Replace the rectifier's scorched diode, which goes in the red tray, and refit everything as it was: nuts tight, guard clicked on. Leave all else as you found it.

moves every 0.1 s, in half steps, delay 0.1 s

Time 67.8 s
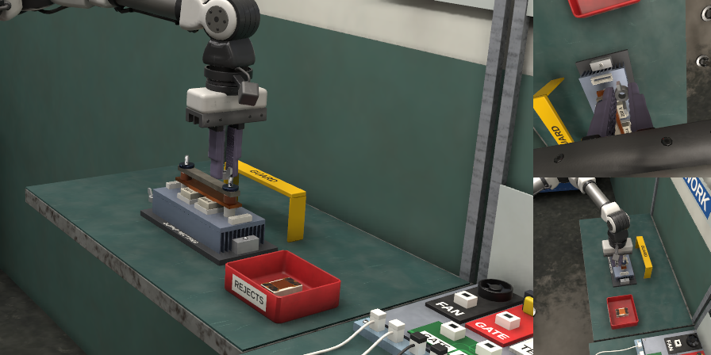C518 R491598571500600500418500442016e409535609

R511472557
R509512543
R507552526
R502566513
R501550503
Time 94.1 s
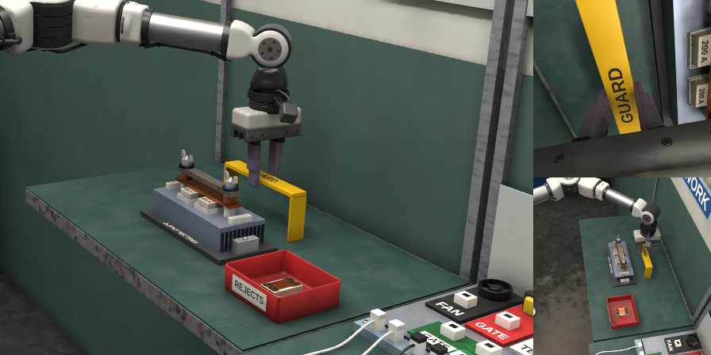C518 R506616612500600500419500442029e415551609

R498428499
R492398494
R481396485
R458410472
R437432456
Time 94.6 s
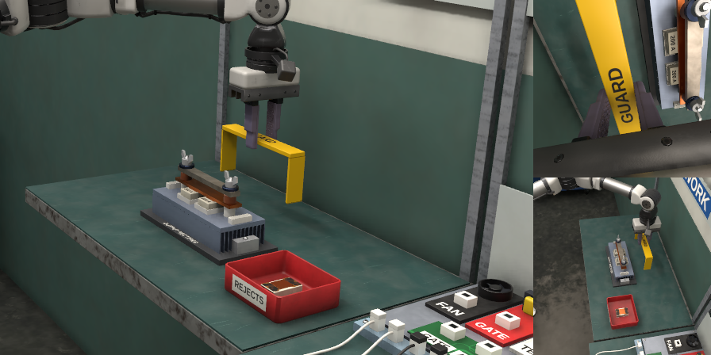C518 R503596610501600500419501442029e413542609

R420466442
R417498439
R431536450
R452560466
R476562481
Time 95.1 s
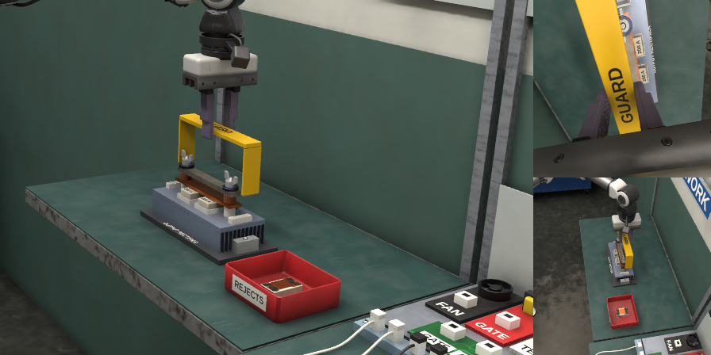C518 R485594597501600501419501442029e397534615

R491548491500500500500
R498524499
R500508500
hold
hold
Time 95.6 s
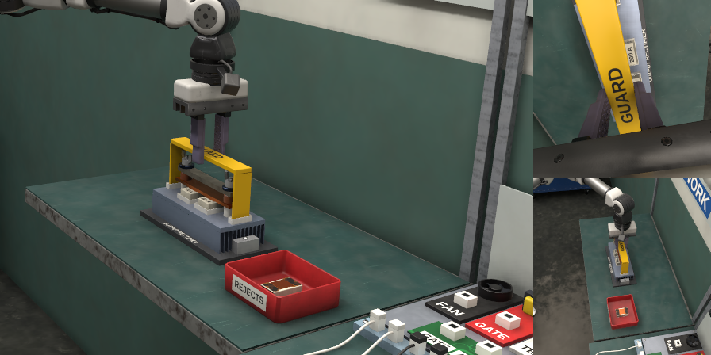C518 R483602596500600501419500442029e395538617

hold
R500508500
R500518500
R500524500
R500532500
R500536500
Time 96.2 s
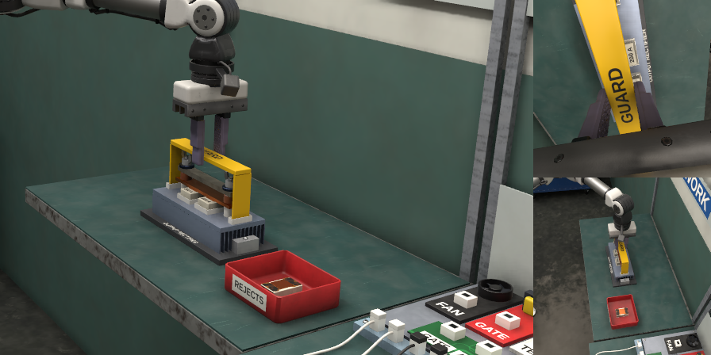C518 R483603596501600501419501442029e396539617

R500540500
hold
hold
R500524500
R500510500
R500502500
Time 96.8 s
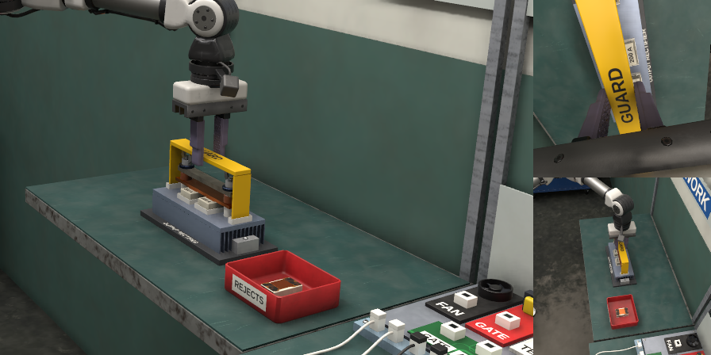C518 R483603596501600501419501442029e395539617

R500496500
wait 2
R500498500499500502521
hold
R500500500
hold
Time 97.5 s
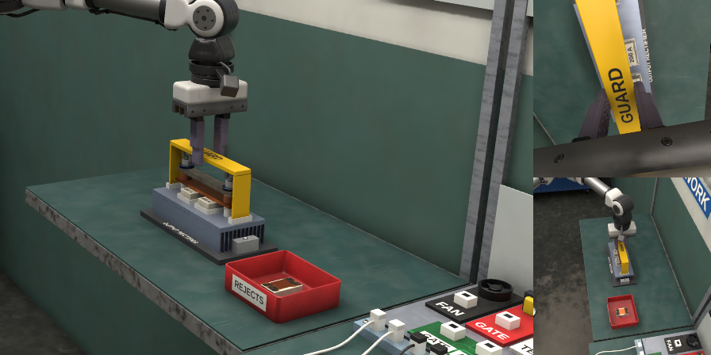C518 R483603596501600501419501442034e395538617

hold
hold
hold
hold
R500472500500500500540
R498444499500500500540
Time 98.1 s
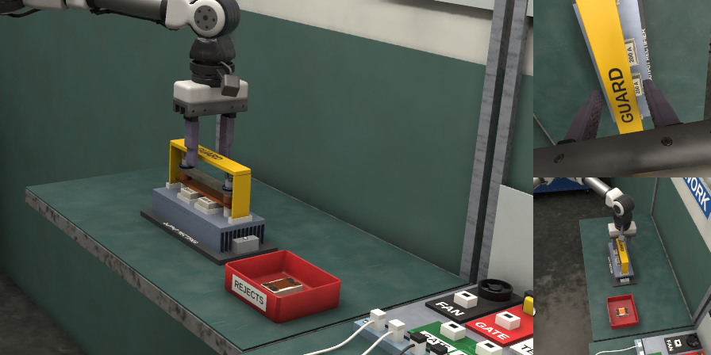C518 R483603596500600500419500442050e395538617

R490420493501500498540
R477418483500500500540
R458426472500500500540
R446440461500500500540e461490509
R442454460500500500540e462502512
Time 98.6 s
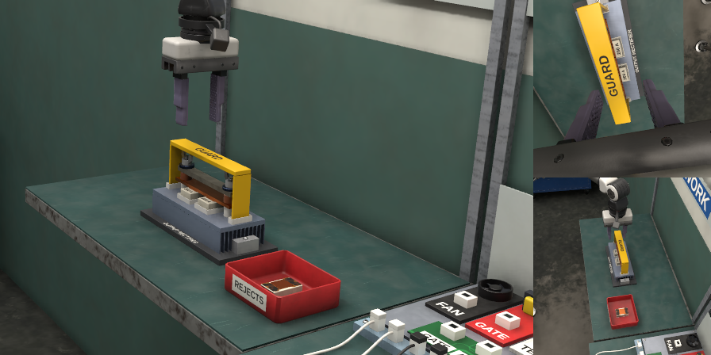C518 R477584592501600501419501442052e391530616

R451464465499500502540
R468478479499500502536
hold
R498500499
hold
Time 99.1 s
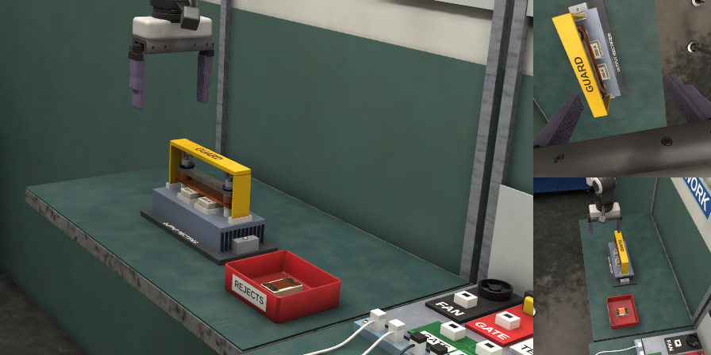C518 R469578586500600501419501442108e384529617

hold
hold
hold
hold
hold
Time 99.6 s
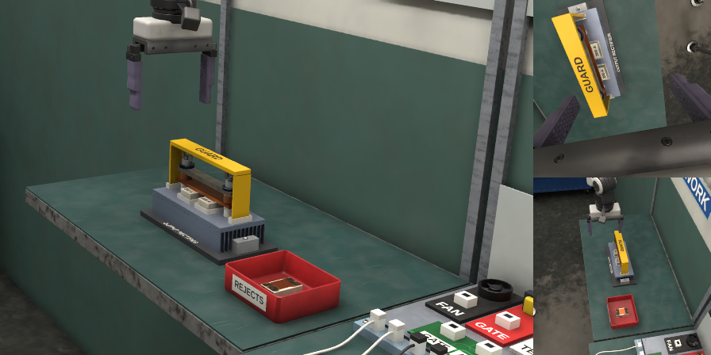C518 R469578586500600500419500442110e384529617

hold
hold
hold
hold
hold
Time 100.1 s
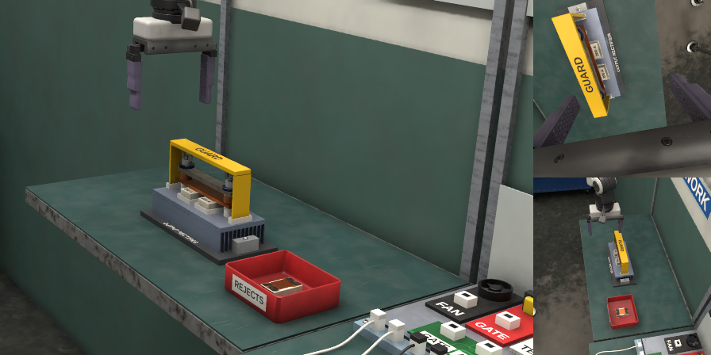C518 R469578586500600500419500442110e384529617

done
